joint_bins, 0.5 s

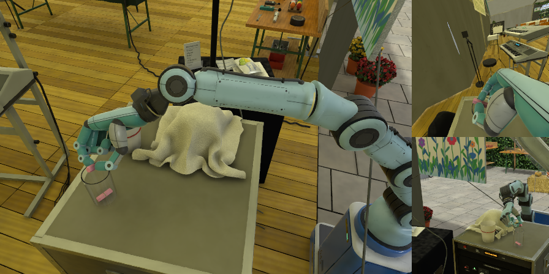R joints -18 33 12 37 25 46 30, 1110 401 119, 6 71 -70, 100 -8 0, 0, tips 21 41 128, 22 66 130, 8 52 79, -12 50 70, -26 48 64. Camera 776 675 571, 20 -69 -69, -95 -31 3

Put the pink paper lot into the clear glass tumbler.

128 129 130 130 130 125 127 1 129 126 129 128 130 129 128 128 128 128 128 128 128 128 128
